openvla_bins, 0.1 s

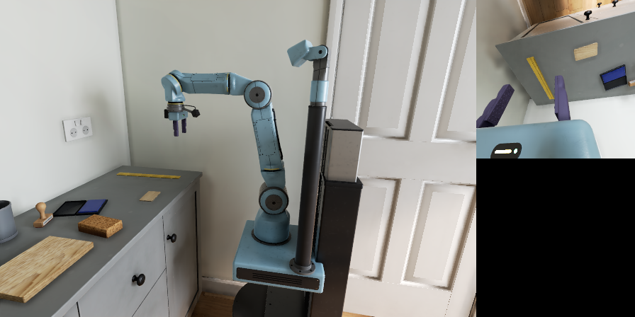R -247 -103 1078, -2 96 27, -18 26 -95, 72. Base. Camera 1237, 2 -96 -27

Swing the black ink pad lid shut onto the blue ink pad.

128 128 128 128 128 128 255 135 128 128
